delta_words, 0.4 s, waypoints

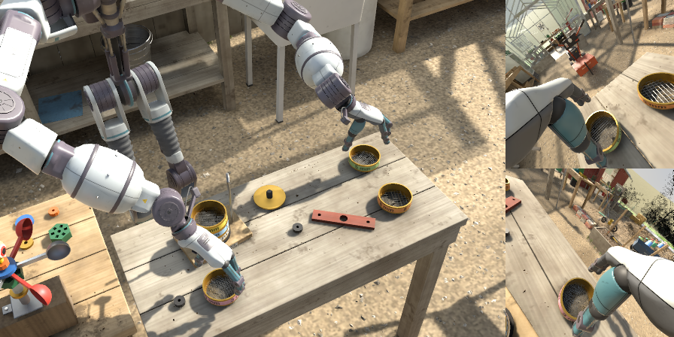R -151 1220 822, 0 100 0, 82 0 -57, 117, tips 22 -12 152, 33 122 156, 9 128 154. L 310 1214 1312, 1 100 0, -96 1 -26, 118, tips 22 12 152, 34 -126 155, 9 -128 154. Base. Camera 2088, -4 71 70, 100 5 0

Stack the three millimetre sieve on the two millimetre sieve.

R right 1 down 38 away 2 open 1t500500500i500505498m500500500 L near 1 tipaway 0 open 1t500500499i500498500m500500500 B500500500
